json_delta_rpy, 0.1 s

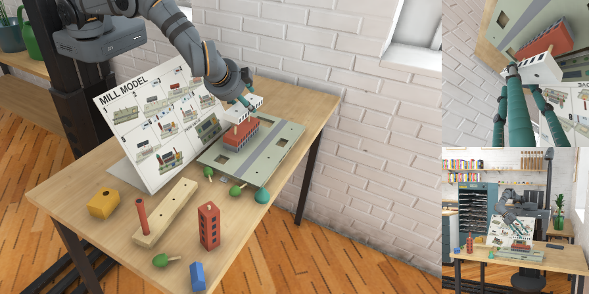R 664 46 159, 2 71 -70, -3 -70 -71, 63. Base. Camera 1066 -731 650, -43 67 -61, 84 54 0

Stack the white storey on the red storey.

{"arm": {"position": {"x": 0.0, "y": -2.2, "z": -6.1}, "rotation": {"roll": -0.4, "pitch": 0.0, "yaw": 0.1}, "grip": 0.42}}
